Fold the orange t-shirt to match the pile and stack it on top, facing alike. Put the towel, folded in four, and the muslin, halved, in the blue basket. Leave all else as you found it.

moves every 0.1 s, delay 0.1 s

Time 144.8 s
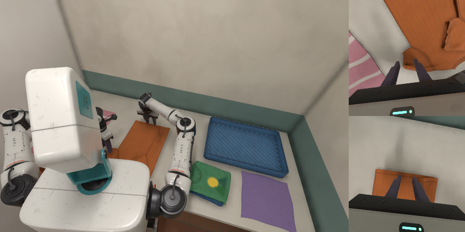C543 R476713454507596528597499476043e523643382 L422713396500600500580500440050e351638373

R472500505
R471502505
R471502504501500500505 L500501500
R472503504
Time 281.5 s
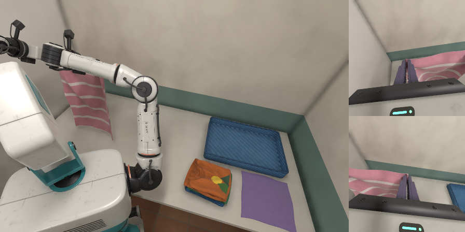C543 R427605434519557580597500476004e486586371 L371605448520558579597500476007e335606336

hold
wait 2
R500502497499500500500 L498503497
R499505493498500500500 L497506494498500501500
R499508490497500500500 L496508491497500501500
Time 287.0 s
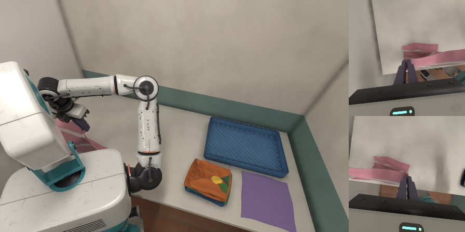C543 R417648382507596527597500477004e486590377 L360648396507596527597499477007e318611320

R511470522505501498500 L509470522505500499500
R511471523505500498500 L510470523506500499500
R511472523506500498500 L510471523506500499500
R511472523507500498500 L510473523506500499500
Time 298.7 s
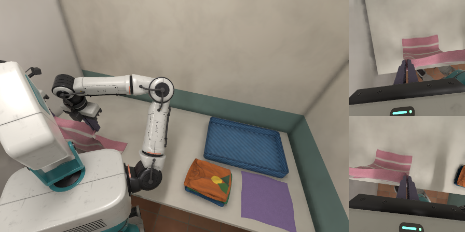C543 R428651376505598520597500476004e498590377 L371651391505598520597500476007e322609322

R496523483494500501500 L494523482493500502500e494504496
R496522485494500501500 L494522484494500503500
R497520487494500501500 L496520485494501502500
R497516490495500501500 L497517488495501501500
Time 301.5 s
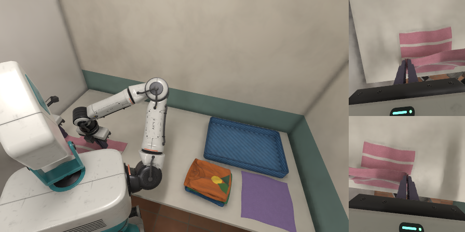C543 R429686382505598521597500476004e495597385 L373687396505598521597499477007e318620327

R508522523503500499500 L506521524503500500500
R508522523 L507522524503500500500
R507522523502500499500 L507522523503500499500
R507521522 L506520522
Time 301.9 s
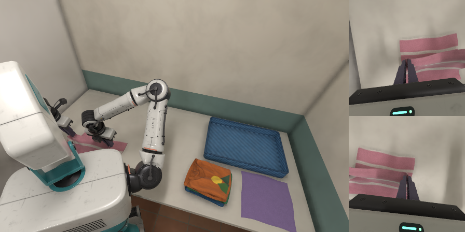C543 R432696392506597525597500477004e496602389 L375696406506597524597500477007e321625335

R506520521 L505519521
R506518520 L505518521
R506518519 L505518521
R506517518 L505517520500500501500
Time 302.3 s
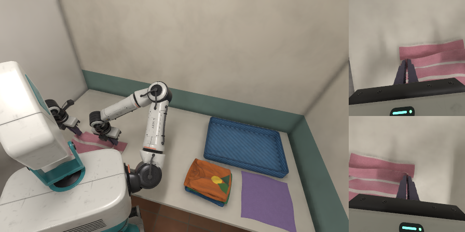C543 R435706403506596526597500477004e497608394 L378706417507596526597499477007e326631343

R505517517499501500500 L505516519499500501500
R505515516 L504515518
R505513515499500500500 L503513516499500501500
R504511511499500500500 L503510512
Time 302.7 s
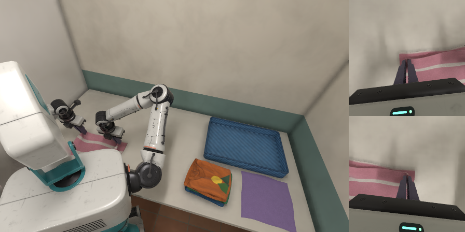C543 R436712410506597525597500476004e499613397 L380713425506597524597499476007e333635350

R503508508 L503507509
R501504505 L500504505
hold
R501501500 L500499501500500500500
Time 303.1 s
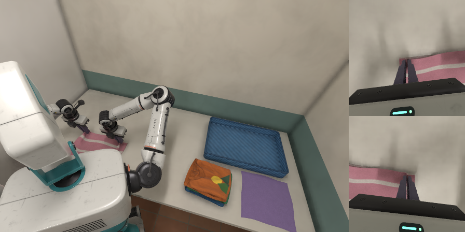C543 R437715413506597524597500476004e499615398 L381715428506597523597500476007e334637352

hold
R501500500499500500500 L500500500
hold
hold
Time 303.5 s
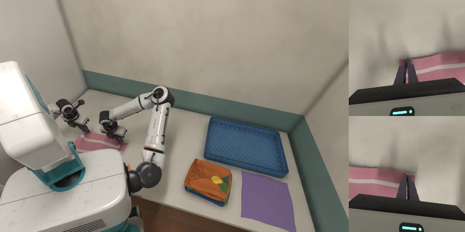C543 R437715413506597523597500477004e500615398 L381715428506597523597500476007e335637352

R500502501 L500502502
R501504502 L501504505
R501505502499500500500e499500500 L501505505499500501500
R501504502498500500514 L501504504498500501505
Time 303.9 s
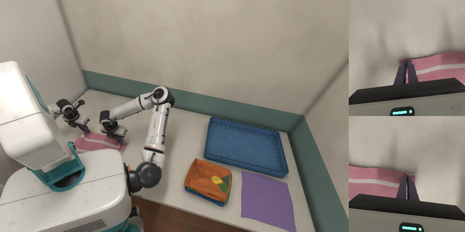C543 R437716413506597523597500477004e500616398 L381716430506597523597500476007e336638353

R502502501499500500508 L500502503
R503501499499500500520 L498501502500500500517
R504500498 L496500502499500500500
R505500498499500500518 L495500502499500500513
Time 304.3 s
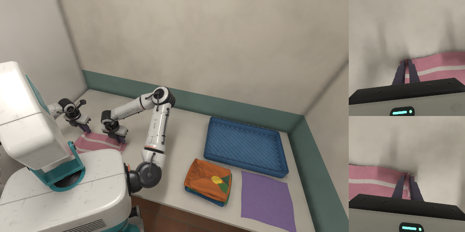C543 R438717413505598521597500477015e501616398 L380717431505598521597500477024e337639354

R506500499 L495500501
R505500499 L495500501
R503500499 L496500501
R502500499
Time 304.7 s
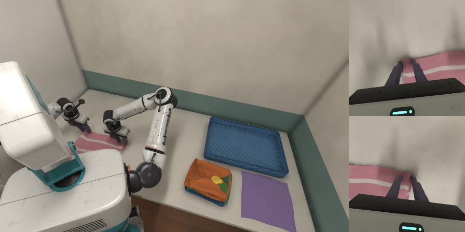C543 R440717413505598521597500477036e503616397 L378717431505598520597500477036e337639354

R502500500 L499500500
R501500500
hold
hold
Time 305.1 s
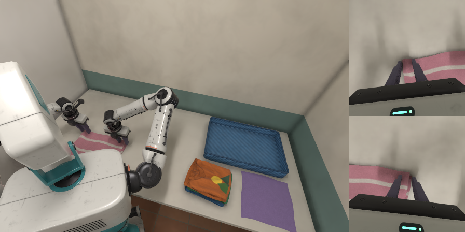C543 R441717413505598521597500477036e504616397 L378717431505598520597500477036e337639354

R498492501499497500500 L499491498500496500500
R497483502498493500503 L497483495499492499503
R496479502498490500500 L497479492500490499500
R494481503497489500504 L496481489500488499504
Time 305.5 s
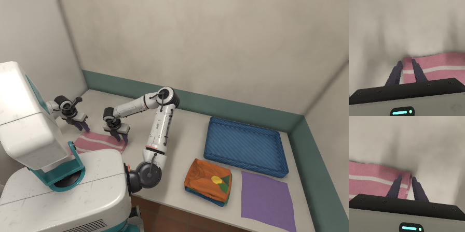C543 R440711413504598519599499486039e506615396 L377711429504598521599499486036e335635352

R492485504497488500500 L494485486499486499500e492484490
R490489505497487501500 L494489483499486499503
R486491505497485502500 L493491479500486500500
R483492507498484502503 L491492474500485500500
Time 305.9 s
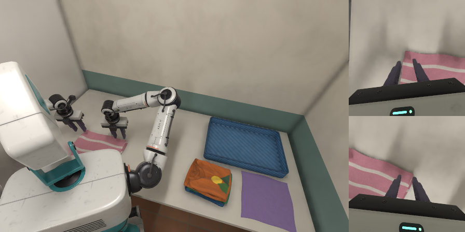C543 R435706415499599514600500506040e507616396 L375706422501598521600498508041e331629347

R480493508498484502500 L490493471499484500500
R479494508498483503500 L490493470499484501504
R477494508498483504500 L490494470500484502500
R476494509499482504503 L490495469500484501500
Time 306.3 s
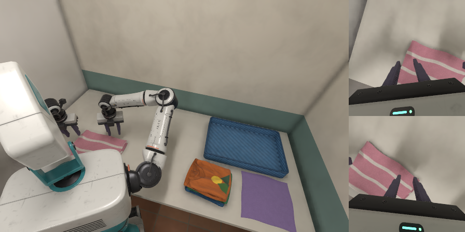C543 R426703418492599510595505531043e503619399 L371703408494598521595499532045e325624339

R475496509499482504500 L490496471500484501500
R475497508500483504500 L490497474500483501500
R475498508500483504500e486505504 L492498477501484501500
R475498507501483504503e486506504 L494499481501484501504
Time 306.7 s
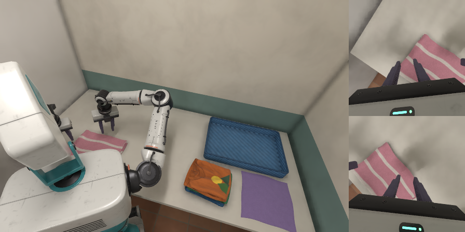C543 R415701422484599505583510555046e497622401 L367701396488597521584499554045e321620332

R474500507502483504500e486509505 L495500486501484501500
R473502507502483505500 L496502489501484501505
R471504507502483505500 L496504490502483501500
R470506506502483504500 L497506491503483501500e505494501
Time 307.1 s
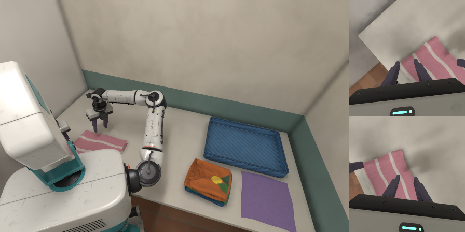C543 R403702424477597502564513575049e490627403 L365702391481596519568498574050e322618331

R469507507503482505500 L497507492503483501500
R469507507504482505504 L498507492503483501503
R470508507504484505500 L498507492504484501500
R471508506504485505505 L498508493504485501500
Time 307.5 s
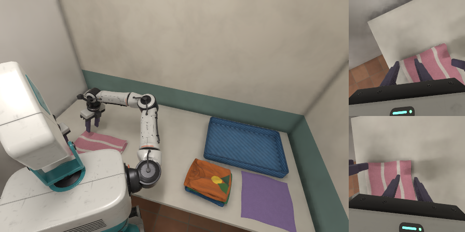C543 R389705427470596500541513590054e480634404 L364705387475595519547495588053e324616333

R474507506504486504500 L498508494503486501500
R478507505504488503500 L499507495503488501500
R483505504503491503500 L498505496503491500500
R488504503502494503500 L499503497502494500503
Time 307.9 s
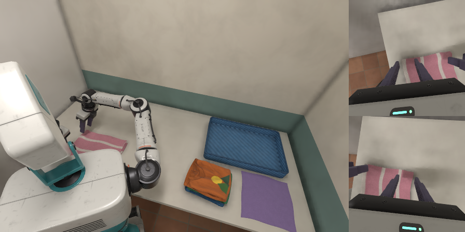C543 R380708428466594498524511596054e474638404 L364708385470594519531491594053e325616334

R493502502501497502500 L500502498500496500500
hold
L500500500500500500500
hold
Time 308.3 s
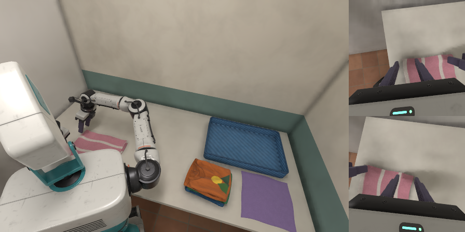C543 R377709429464593498520510597054e471640403 L363709385470594518527490596056e325617335

hold
hold
R500504500 L500505500
R500509500 L500510501
R501515500 L500514501
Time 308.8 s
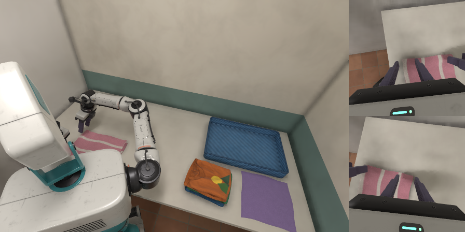C543 R377710429464593498520510597054e471641404 L363710385470594518527490596056e325618336

R501517500501500500500 L500516501e504505507
R501517500 L501517501
R501517500 L501517501499500500500
R501514501 L500514501
